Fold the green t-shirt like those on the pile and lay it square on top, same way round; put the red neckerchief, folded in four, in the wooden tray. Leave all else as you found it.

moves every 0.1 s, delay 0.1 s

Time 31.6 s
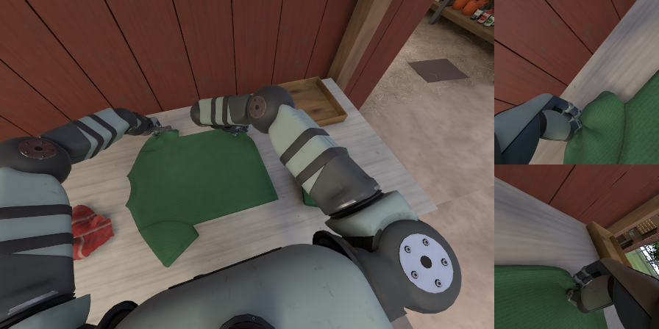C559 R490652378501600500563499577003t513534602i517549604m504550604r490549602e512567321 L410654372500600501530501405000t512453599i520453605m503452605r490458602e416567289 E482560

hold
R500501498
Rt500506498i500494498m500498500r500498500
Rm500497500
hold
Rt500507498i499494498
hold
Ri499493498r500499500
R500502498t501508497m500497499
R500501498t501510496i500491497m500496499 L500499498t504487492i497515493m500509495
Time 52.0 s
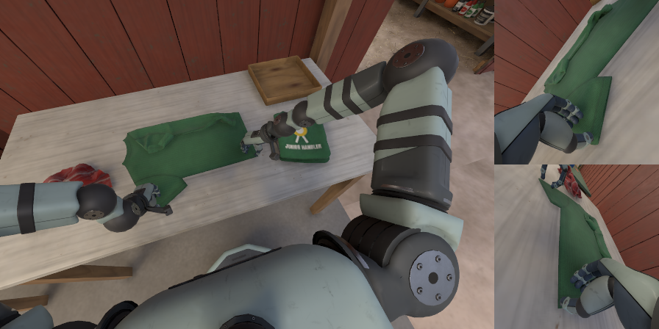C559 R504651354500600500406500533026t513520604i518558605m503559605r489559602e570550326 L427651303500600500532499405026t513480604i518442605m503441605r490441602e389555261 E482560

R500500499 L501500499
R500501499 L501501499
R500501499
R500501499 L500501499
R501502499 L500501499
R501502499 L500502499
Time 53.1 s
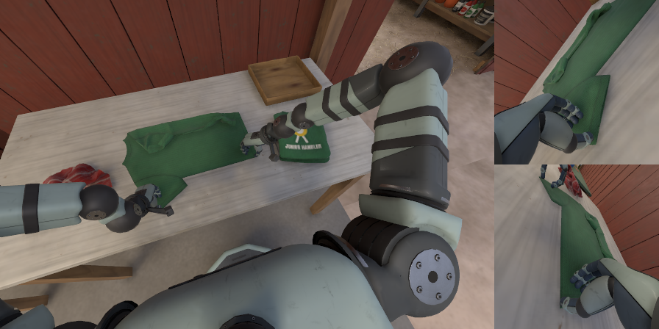C559 R504652354500600500406500533025t513520604i517558605m503559605r489558602e570551327 L427653303500600500532499405026t513480604i518442605m503441605r490442602e389556261 E482560

R498502500t501515496i500493498m500496499 L500502501t501485496i499507498m500504499r500504500
Ri500493498r500497500 L500502501i499507498m500504499
R499501500t501508498m500497500 L499501501r500502500
R499501499r500498500 L500500501m500502500r500502500
R499501499i500497500r500498500 L500500500t500498500i500502500r500502500
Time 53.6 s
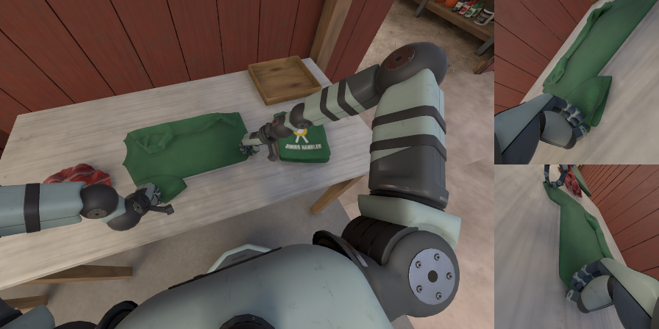C559 R503653354500600500406500533004t514535601i517551603m503553604r489552602e569551327 L427653304500600500532500405005t514465601i517449603m503447604r490447602e389557261 E482560

R499501500t500503499i500497500m500499500r500497500 L500501501i500502500m500501500r500502500
R499501500i500497500m500499500 L499501501t500498500i500502500m500501500
R499501500t500504499i500497499m500499500r500498500 L499501501t500497500i500502500m500501501r500502500
R498501500i500497499m500499500r500498500 L500501501i500502500m500501501
L500501501i500502500m500501501r500502500
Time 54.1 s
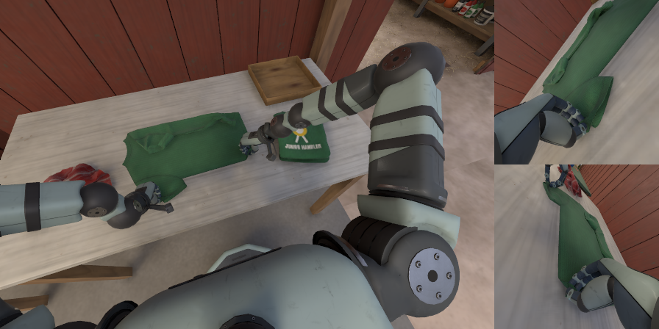C559 R502653355500600500406500533002t514535601i518549603m504551603r489550602e568552328 L426653305500600500532500405001t514464601i517451603m504449603r490450602e389557262 E482560

R500502499t500505498i500496499m500499500 Lt500496499i500503500m500501501r500502500
R500502499 Lt500495498m500501500r500502500
Li500504499m500501500r500502500
Rr500499500 Lt500494498m500501500r500502500
hold
Lm500501500
Li500504499m500501500
hold
Lm500501500r500501500
R501500499500501499500t501508497i499495499m500499500 L500498500t501491497i500506499m500502500
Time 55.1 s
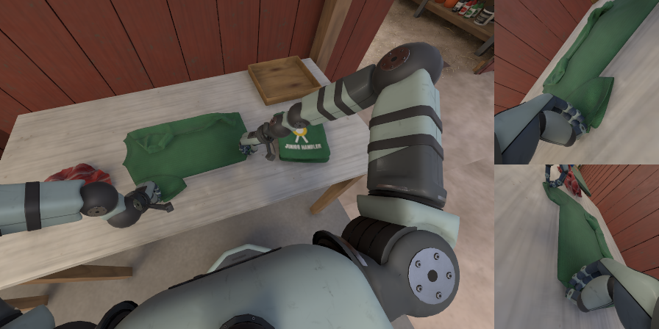C559 R501653355500600500406500533001t514535602i518548604m504550603r489548603e567552328 L426653306500600500532500405000t513464602i517453604m503452604r490454602e389557262 E482560

R501497499500502499500 L500493501i500506498
R500495500500504500500m500498500 L499488502t501490497
R500492501500505500500t501509497i500494498r500498499 L500484502t501490496i500508497m500502499r500501500
R500491500500505500500m500498500 L500482502501499500500
R500491500500505500500i500493498m500498500 L499482503m500503499r500502500
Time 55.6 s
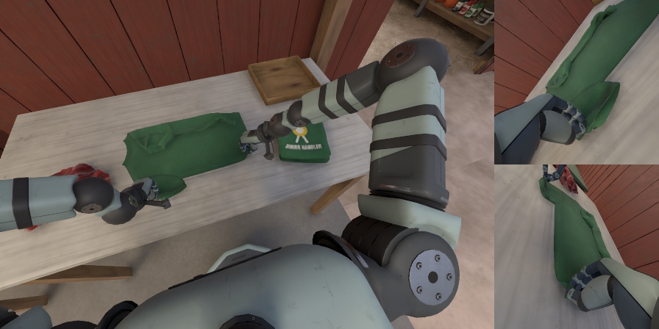C559 R502650355500600500408500539001t513536602i517548604m503549604r489548602e568550327 L426648306500600500532500405000t513463602i518452605m503453604r490455602e390553260 E482560

R500491501500505500500t501510497m500497500r500498500 L498483505
R499491502500506500500t501510496m500497499 L498484505
R499493502500507500500i500492497r500498500 L498485506t501490496
R499493502500508500500t501511496i500491497m500496499r500497500 L498486507499500500500i499509497
R499494502500509500500 L498486508
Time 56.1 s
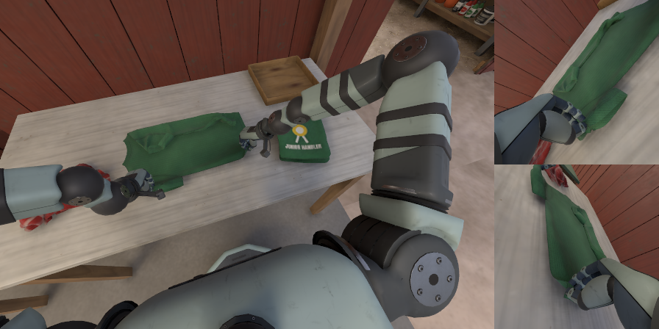C559 R501646356500600500413500549000t514536602i518549605m503548604r489547603e568547326 L425639310501600500533500406000t513463602i518452605m503454604r490457602e390547258 E482560

R499494502500510500500 L498486510499500500500
R499494503500511500500t501512495 L497486511
R499494504500512499500i499490497r501498499 L496486512499500500500
R498494504500512499500 L495487513
R498495504501512500500m500496498 L495487515499500499500e501499500
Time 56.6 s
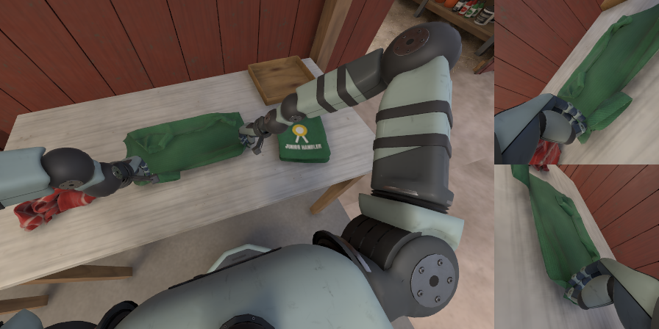C559 R500643358501600499425501566000t514536603i518548605m503548605r489545603e565544325 L423632316501600498533498406000t513463602i518452605m503454604r490457602e392542256 E482560

R499496504501512500500t501513495i499490496r500498499 L495487516499500499500e501499501
R499495505500512500500 L495488516499500500500e503498504
R498495506500513500500 L495489517499500500500
R498496506500513500500m501496498r500498500 L495491518
R498497505500513500500 L495493518499500500500
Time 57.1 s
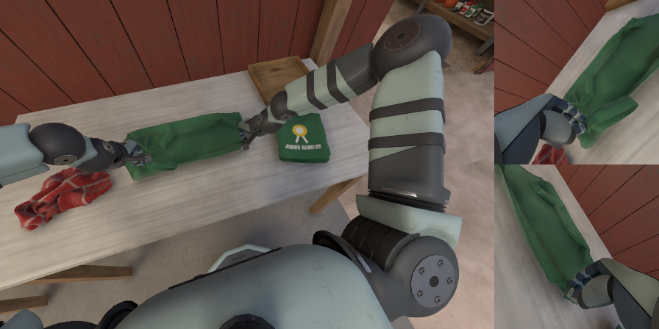C559 R499641361500600500443500582000t513535603i518548605m503548605r489544602e560542325 L419626326502600496533495406000t513463602i518452605m503454604r490457602e393541257 E482560

R498498505500513500500 L495495518498500499500
R498499506500513499500m500495498 L495496517
R498499506500513499500 L495498517499500500500
R498500505501513500500 L494501517499500500500
R499501506501513500500e487507503 L494503518499500500500
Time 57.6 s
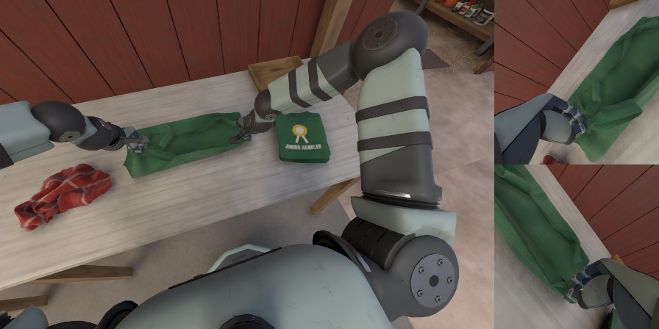C559 R498640365501600499465501594000t513535603i518548605m503548605r489543603e552541325 L416625336503600493533492406000t513463602i518452605m503454604r490457602e396540262 E482560

R498501506500512500500e486507503 L495504518499500499500
R498502506500513500500e484506502 L496505518499500499500
R498502506500513500500 L495506518499500500500
R499502506500512499500 L494507517499500500500
R499502506500512499500 L495508517
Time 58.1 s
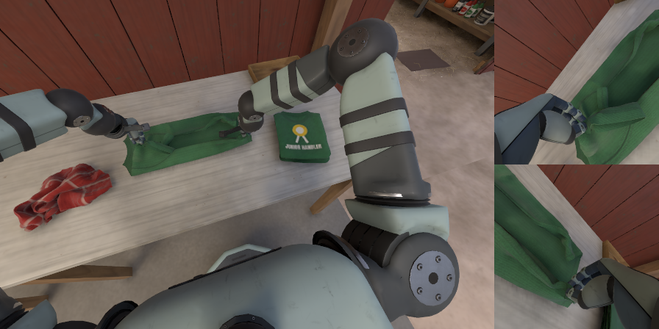C559 R496642369500600499488501599000t513535603i518548605m503548605r489543603e544543326 L412628346504599490533489406000t513463602i518452605m503454604r490457602e400543268 E482560

R498503506500512500500 L495508516499500500500
R498503505500512500500 L496509516
R499503505501511500500 L496509515499500499500
R499503505501510500500 L496509514
R499503504500510500500 L496509513
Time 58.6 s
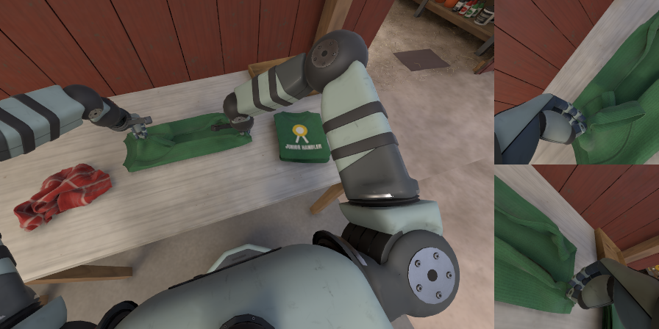C559 R495643372501600500510500599000t512535603i518548605m503548605r489543603e536547326 L409633355505599488533487406000t513463602i518452605m503454604r490457602e405549276 E482560

R499503504500510500500 L497510512
R499504504500509500500 L497510511502500501500
R499505503500508500500 L497512510
R500505502500507500500 L498512509502500501500
R500505502500507500500 L498512508
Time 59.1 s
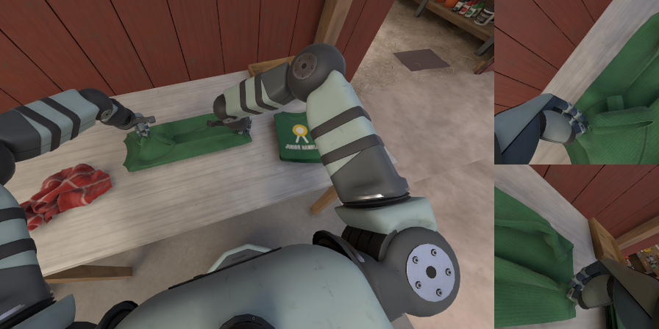C559 R494646374501600499527501596000t512535603i518547605m503548605r489543603e530552326 L407640362504599489533488406000t513463602i518452605m503454604r490457602e408555281 E482560

R500504502501507500500 L498512508502500500500
R499504502501506500500 L499511507
R500504502500505500500 L498510506501500501500
R501503501500504500500 L499508504501500501500
hold
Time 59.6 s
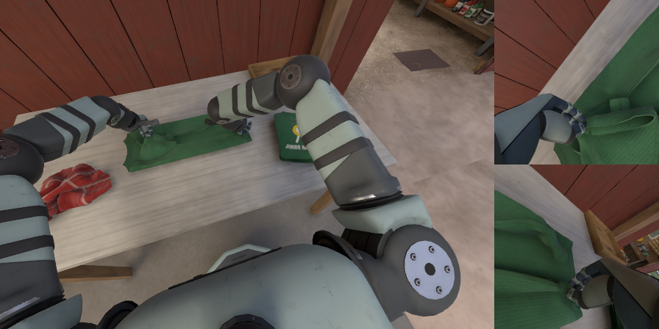C559 R494649376500600500538500593000t512535603i518547605m503548605r489543603e526556326 L405646366503600491533491406000t513463602i518452605m503454604r490457602e411561285 E482560

hold
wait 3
L500499499
hold
hold
hold
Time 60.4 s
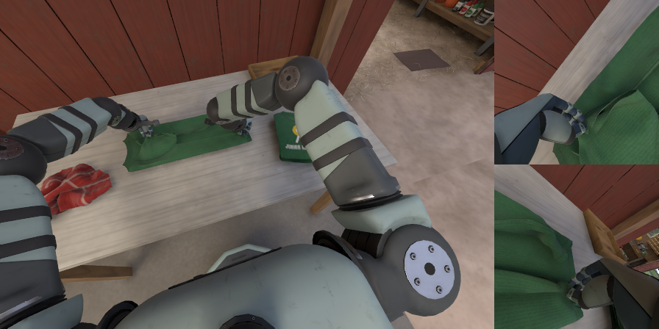C559 R494649376500600500539500592000t512535603i518547605m503548605r489543603e525557326 L405647366503600492533491406000t513463602i518452605m503454604r490457602e411562285 E482560

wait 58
Rt502510496i500493497m500497498r500501500 Lt501493497i499507498m500501500r500499500
Rt501500499i500500499m500501499r500506500 Lt500502500i499501499m500496501r500494500
Rt501491501i500506500m500505500r500512500 Lt500511502i500495500m500492501r500491500
Rt500488501i500507500m500506500r500510500 Lt500513502i500493500m500491501r500493499
Rt500488502i500507501r500507500 Lt500513502i500493501m500494501r500493500
Rt500494501i500503501 Lt500506501
Li500499500
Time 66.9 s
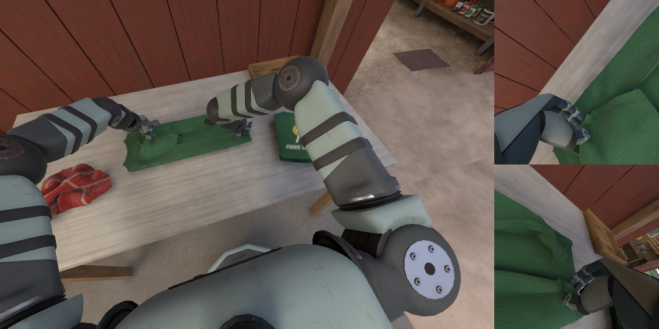C559 R494649376500600500539500592017t512524604i518554605m503554605r489554603e525557326 L405647366503600492533491406017t513476605i518446605m503445605r490447602e411562285 E482560

hold
Rt500501500
hold
R502500501t500499500i500502500m500502501r500502500 L501499500501500500500t500502500i500498501m500498500r500498500
R502501502502500499500t500500499i500500499m500500501r500500499 L500500502503501501500t499500500i500500501m500500499r500499500
R502502503503501499500t500497500i500503500m500503500r500503500 L500502505505501502500t500503500i500497500m500497500r500496500
R502501504504501499500t500497500i500503500r500503500 L499502506506500502500i500497500m500497500
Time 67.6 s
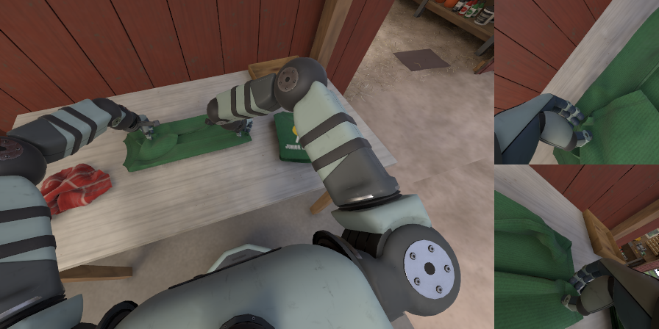C559 R494649377501600502539498592019t513524604i518555605m503556606r489556602e524557326 L405647368502600495532494405020t513477605i518445606m503444605r490444602e411563285 E482560

R503500507504500498500 L499500507506500502500i500497499
R504500508504500498500t500499500i500500499m501500500r501500500 L498500508506500502500t500499500i500501500m500501500r500501500
R505500510504500499500t500498500i500502500m500502500r500502500 L497500510506500502500t500502500i500498500m500499500r500499500
R505499513504500499500m500502500 L496500512506500502500
R506499514503500499500r500502500 L496498514506500502500m500498500r500498500
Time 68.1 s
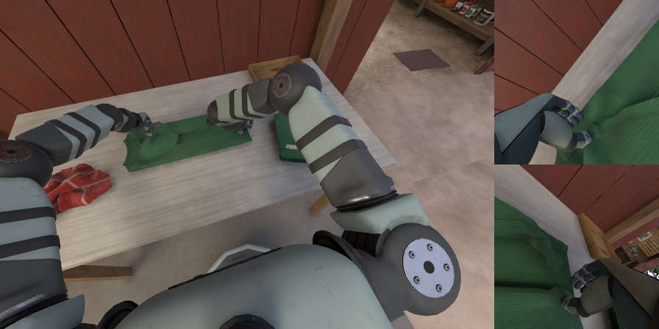C559 R496650383504599510539490591026t512520605i518559605m503559605r489559602e522560325 L403648374498600507532507406026t513480605i518441606m503442605r490441602e411566286 E482560

R507499514502500499500i499500500m500501500r500500499 L496498515505500502500t500499500i500501500m500501500r500501500
R507498510501498499500t500498500i500501500m500501500r500501500 L498496511504500501500t500502500i500499500m500498500r500498500
R507496505501495500500 L500494505503500501500
R506490500500492501500t500499500 L500491501
R504486498499491501500 L501488500
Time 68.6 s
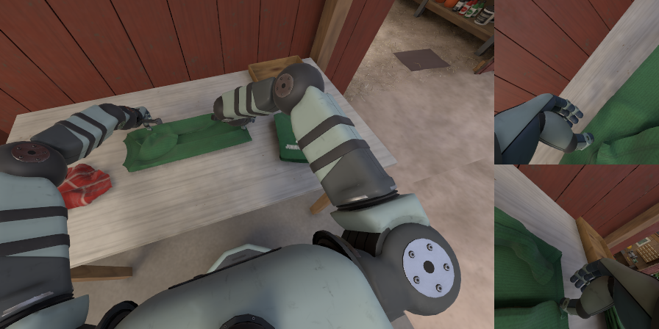C559 R499649388505599512535487593029t512518605i518560606m503560605r489561602e524560326 L401646380495599513532514406029t513482605i518440606m503440605r490439602e413569287 E482560

R504484499499490500500 L501485499
R504484499498490500500 L502485499t500499500m500501500r500501500
R504485498498490501500t500499500i500501500m500501500r500501500 L501487499499501500500t500501500i500499500m500499500r500499500
R504487498499490501500 L502488499499502500500
R505488497499490500500 L502489498499503500500e499499499
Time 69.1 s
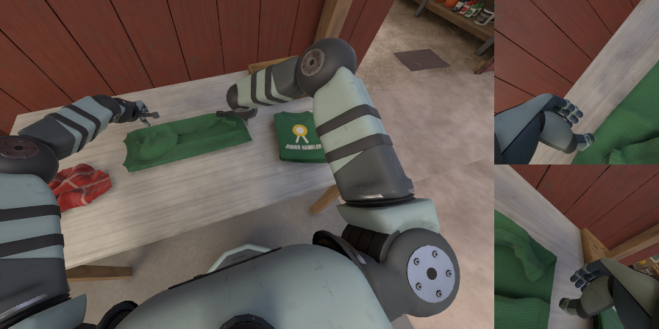C559 R501640388501600510515490598031t512518605i518561606m503561605r489561602e535548326 L401639380496599512531513406031t513482605i518439606m503439605r490438602e413564286 E482560

R505489496498490500500 L502489496498504499500
R504489494498490500500 L502489495498504499500
R504489493499490500500 L503489496498503500500
R505489492499490500500 L504490495498503500500
R505489490499489500500 L505490494498503500500
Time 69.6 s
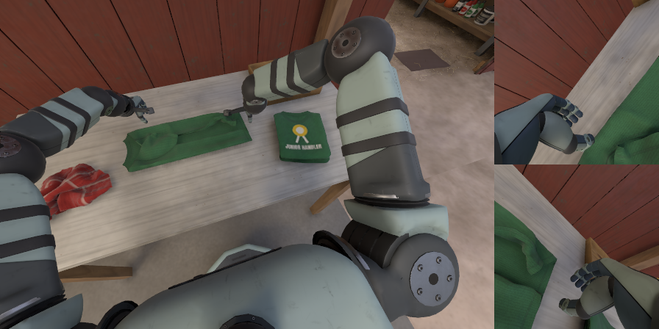C559 R503635385501600507497493600031t512517605i518561606m503561605r489562602e543542325 L402634379497600509525510404032t512483605i518439606m503438605r490438602e412561285 E482560

R505490489499489500500 L504491493498503500500
R505490489498490500500e519494497 L504491492499504500500
R505490488498491500500 L504490492499504500500
R504491487499491500500 L505491491498503499500
R504491486499490500500 L505492491498503499500
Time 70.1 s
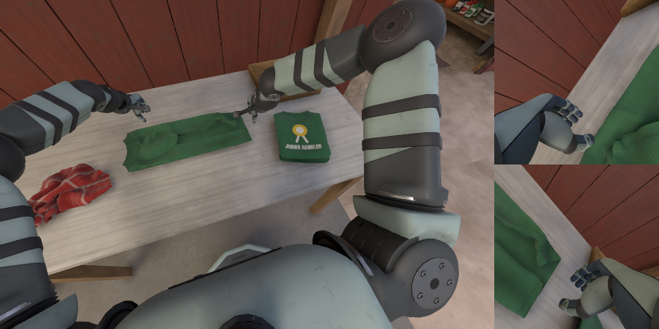C559 R505630380500600505478495597031t512517605i518561606m503561605r489562602e553537323 L405629376498600507518507402032t512483605i518439606m503438605r490438602e410556283 E482560

R505492486499491500500 L505493491498503500500
R505493486499491500500 L505493490499503500500
R505493485499491500500 L506494490499503500500
R504493485498492500500 L505493490498503500500
R504494485498492500500 L505494490
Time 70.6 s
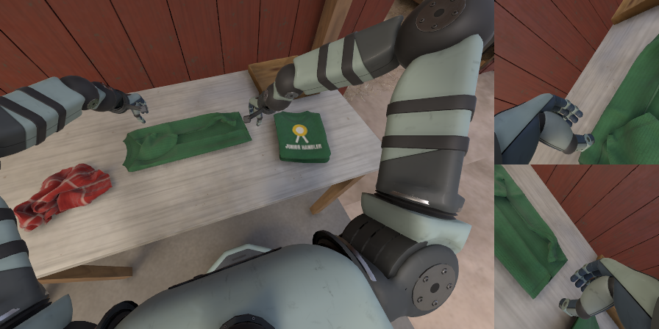C559 R508626372499600503461497592031t512517605i518561606m503561605r489562602e562532320 L408626371499600504513504401032t512483605i518439606m503438605r490438602e408551280 E482560

R504495486499493499500 L505495491499502500500
R504495486499493499500 L506496491499503499500
R503495486499493500500 L505496491499502499500
R503495487500494500500 L504495491499502500500
R503497488499495500500 L504496491499502500500
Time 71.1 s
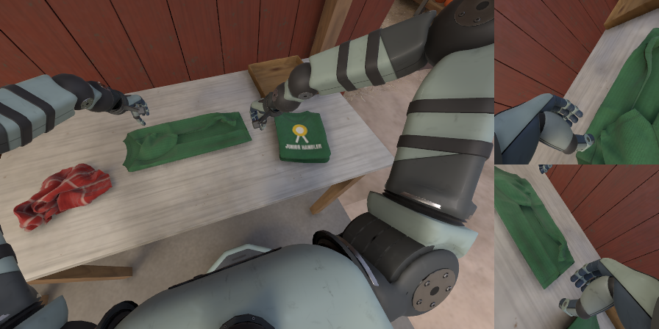C559 R510623365500600500449500586031t512517605i518561606m503561605r489562602e569530316 L411623367500600501509501400032t512483605i518439606m503438605r490438602e406548277 E482560

R503497489499495500500 L504497492499502500500
R502498492 L503498495
R501499496500499500500 L501499497
hold
hold
hold
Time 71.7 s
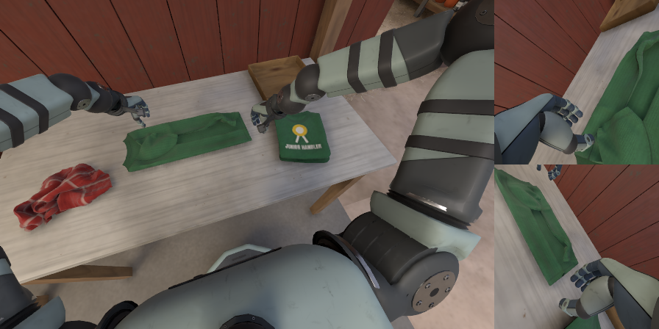C559 R511623362500600500444500583031t512517605i518561606m503561605r489562602e572529314 L412622364500600500507500400032t512483605i518439606m503438605r490438602e405546275 E482560

hold
B501501499
B508504493
B518510484
B529517474
B537522466
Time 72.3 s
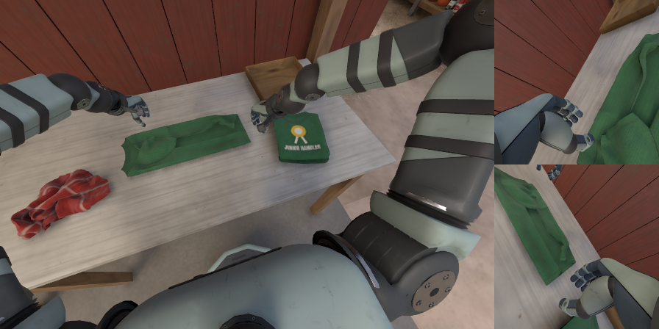C559 R510622362500600500444500583031t512517605i518561606m503561605r489562602e571529316 L411622365499600501507501400032t512483605i518439606m503438605r490438602e405546275 E482560

B544525460
R499499499 B547526457
B547526457
B544525459
B538522464
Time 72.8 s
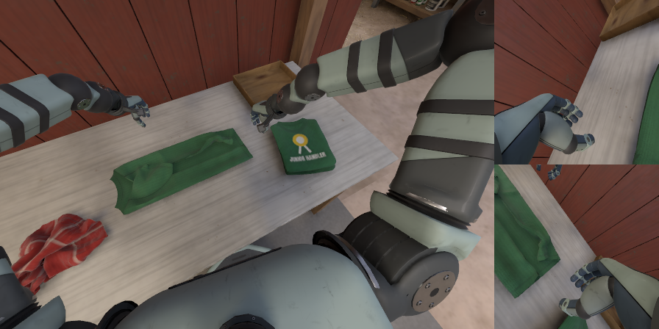C559 R511623362500600499444501583031t512517605i518561606m503561605r489562602e573529313 L412623364500600500507500400032t512483605i518439606m503438605r490438602e407546272 E482560

B531517471
B521512481
B510506491
hold
hold
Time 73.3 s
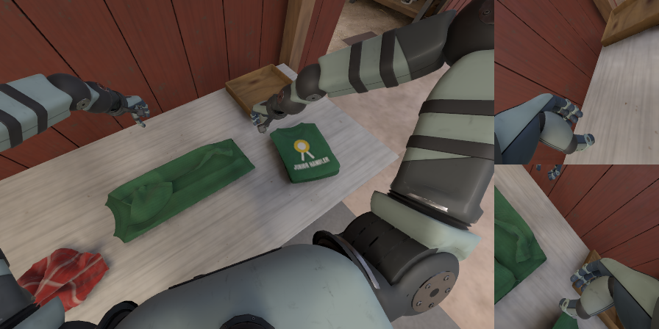C560 R511623361500600499444501583031t512517605i518561606m503561605r489562602e574529313 L412623363500600500507500400032t512483605i518439606m503438605r490438602e406545274 E482560

hold
hold
hold
hold
hold
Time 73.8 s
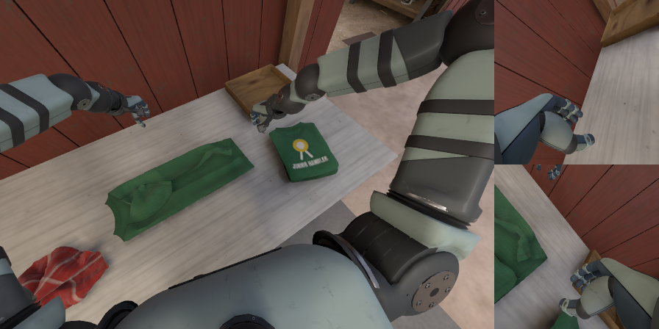C559 R511623362500600499444501583031t512517605i518561606m503561605r489562602e572529314 L412623364500600500507500400032t512483605i518439606m503438605r490438602e405546275 E482560

hold
hold
hold
E512502
E535504
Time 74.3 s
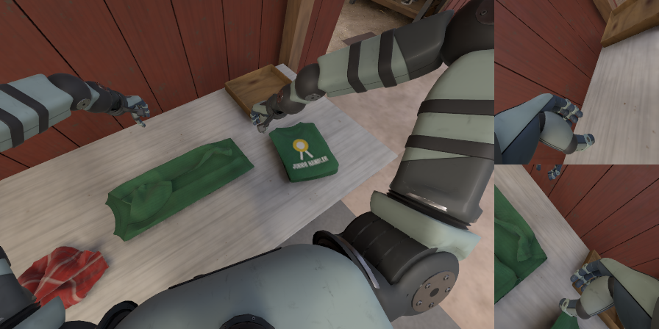C559 R511623362500600500445500583031t512517605i518561606m503561605r489562602e572529314 L412622365500600500506500400032t512483605i518439606m503438605r490438602e405546275 E482560

E560507
E569508
E556506
hold
hold
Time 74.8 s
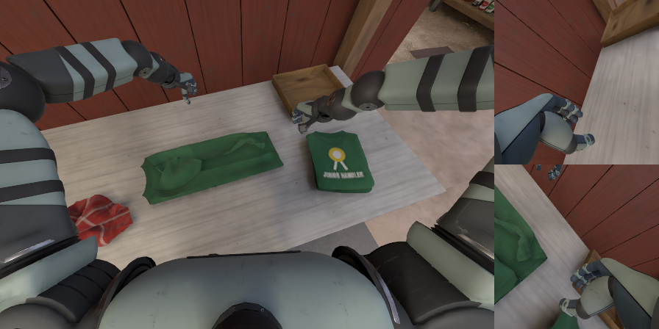C561 R545622355500600500470500595031t512517605i518561606m503561605r489562602e591529292 L451622385500600500478500402032t512483605i518439606m503438605r490438602e420545302 E498562

hold
hold
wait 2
R499500498500499500500t500501500i500499500m500499500r500499500 L501500498t500499500i500501500m500501500r500501500
R498501496500496500500 L506501496500502500500
R497502494500493500500 L512502493500505500500
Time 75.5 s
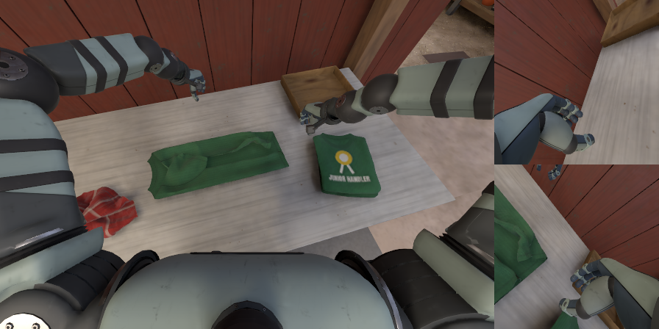C561 R548622353500600500471500596031t512518605i518561606m503561605r489561602e593529289 L456622386500600500475500403031t512483605i518439606m503439605r490438602e422545304 E500562

R497503492500490500500 L517504491500506500500
R496505491500488500500 L521505490500507500500
R495506490500487500500 L523506488500508500500
R495506489500485500500 L524506487500509500500
R494506488501484501500 L526506487500510500500
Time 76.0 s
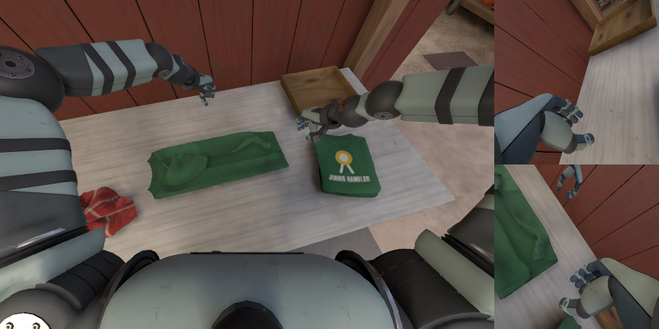C561 R547625350500600499454501589029t512518605i518560606m503560605r489561602e596531289 L465625382500600500464500407030t513482605i518440606m503439605r490439602e424545305 E500562

R494506487501483501500 L528507486500510500500
R494507487500483500500 L530507485500511500500
R493507487500483500500 L529507485500511500500
R493507487500482500500 L529507485500511500500
R493507487500482500500 L529508485500510500500
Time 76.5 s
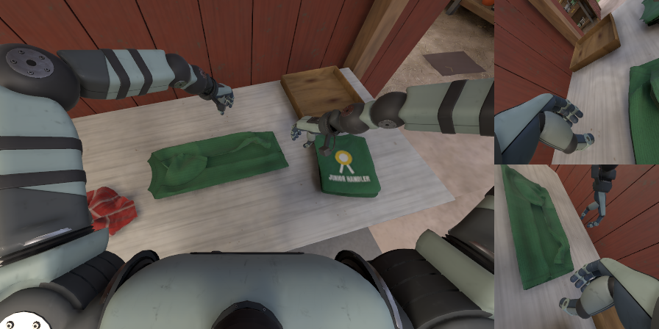C561 R543629343500600500429500570029t512518605i518560606m503560605r489561602e599534288 L481629376500600500446500416030t513482605i518440606m503439605r490439602e428546307 E500562

R493507487500482500500 L530508485500510500500e513508506
R493507487500483500500 L529507486500510500500
R494506488500484500500 L526506487500510499500
R494506489500485500500 L525506487500510499500
R494505490500486500500 L522505488500508500500
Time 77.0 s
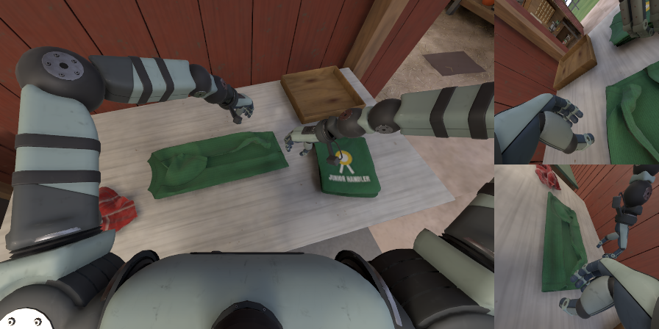C561 R540633336500600500410500543029t512518605i518560606m503560605r489561602e599537290 L497633369500600500431500428030t513482605i518440606m503439605r490439602e435548309 E500562

R494505490500487500500 L520505489500507500500
R496504492500490500500 L517504491500507500500
R496503494500492500500 L514503492500505500500
R497501496500495500500 L507502495500503500500
L501500498
